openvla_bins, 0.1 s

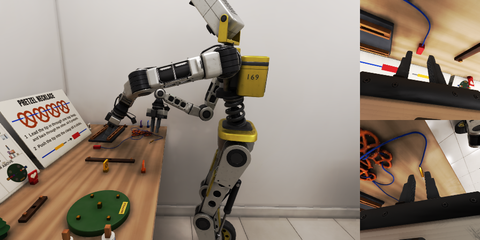R -144 58 1124, -14 99 3, 91 14 -38, 21. L -372 79 995, -54 83 15, 16 27 -95, 33. Base. Camera 1208, 4 -96 -27

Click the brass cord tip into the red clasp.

126 137 128 128 129 129 48 122 137 129 128 130 129 75 128 128 128
